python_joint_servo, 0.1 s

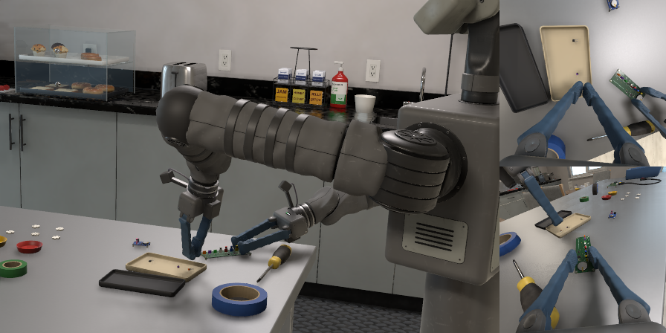R joints 51 54 -78 95 -35 19 -95, 596 -124 25, 47 82 -32, 87 -50 0, 24. L joints 101 21 -118 91 104 -62 87, 610 47 47, 26 -14 -95, -5 -99 13, 1. Camera -397 1285 615, 56 -80 -22, -81 -58 5
right.servo_j([0.885, 0.943, -1.364, 1.663, -0.614, 0.329, -1.654])
right.gripper.move(0.024)
left.servo_j([1.756, 0.366, -2.064, 1.586, 1.818, -1.073, 1.511])
left.gripper.move(0.001)

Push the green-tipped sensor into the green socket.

right.servo_j([0.882, 0.939, -1.372, 1.654, -0.618, 0.328, -1.655])
left.servo_j([1.722, 0.391, -2.026, 1.669, 1.546, -0.986, 1.148])
left.gripper.move(0.000)
